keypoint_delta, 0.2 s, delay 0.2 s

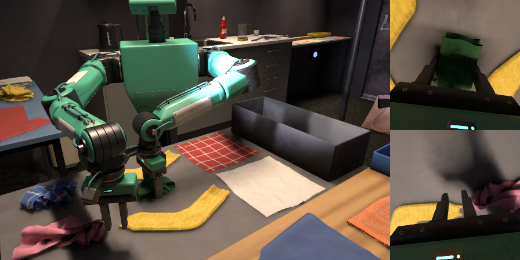R -189 459 527, 0 100 0, -100 0 -10, 26. L -140 521 753, 0 100 0, -56 0 83, 69. Base. Camera 534, -1 40 92, 100 2 0

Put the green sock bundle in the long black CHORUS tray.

R500500500 L500502500503500495497500505 B500500500
